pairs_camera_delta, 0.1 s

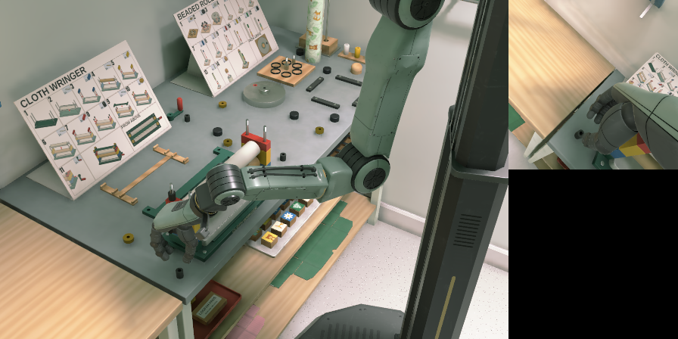R -179 195 1447, 0 79 62, -93 -22 29, 30, tips 19 31 149, 31 80 150, 8 81 150, -13 49 80. Base. Camera 1119, 0 -79 -62

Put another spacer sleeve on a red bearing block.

position x=+1 y=+4 z=+3 grip=+1 thumb thumb_x=+0 thumb_y=+0 thumb_z=+0 middle middle_x=+0 middle_y=+0 middle_z=+0 ring ring_x=+0 ring_y=-1 ring_z=-1 | base forward=+0 left=+0 turn_left=+0.0
